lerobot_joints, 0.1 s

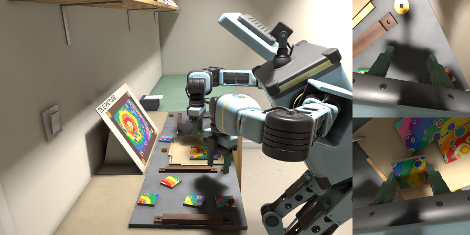R joints 118 24 -84 107 91 -95 -81, 450 -57 73, 0 0 -100, 26 97 0, 54. L joints 138 63 -105 137 -87 84 -64, 375 253 74, 7 0 -100, -68 73 -5, 63. Torso joints 375. Base. Camera 410 1130 558, 11 -94 -33, -99 -9 -5
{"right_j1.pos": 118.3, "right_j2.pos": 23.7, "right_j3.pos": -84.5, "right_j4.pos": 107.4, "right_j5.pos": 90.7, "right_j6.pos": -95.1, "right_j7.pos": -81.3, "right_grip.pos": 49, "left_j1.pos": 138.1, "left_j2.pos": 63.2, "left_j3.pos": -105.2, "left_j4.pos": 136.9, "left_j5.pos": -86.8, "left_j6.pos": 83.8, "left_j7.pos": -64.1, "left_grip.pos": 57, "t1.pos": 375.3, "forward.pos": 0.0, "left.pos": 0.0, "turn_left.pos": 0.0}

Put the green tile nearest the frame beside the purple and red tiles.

{"right_j1.pos": 118.1, "right_j2.pos": 20.8, "right_j3.pos": -85.1, "right_j4.pos": 104.7, "right_j5.pos": 90.1, "right_j6.pos": -94.4, "right_j7.pos": -93.4, "right_grip.pos": 40, "left_j1.pos": 139.1, "left_j2.pos": 73.3, "left_j3.pos": -106.0, "left_j4.pos": 136.1, "left_j5.pos": -86.3, "left_j6.pos": 86.9, "left_j7.pos": -90.2, "left_grip.pos": 57, "t1.pos": 375.1, "forward.pos": -0.1, "left.pos": 0.0, "turn_left.pos": 0.0}
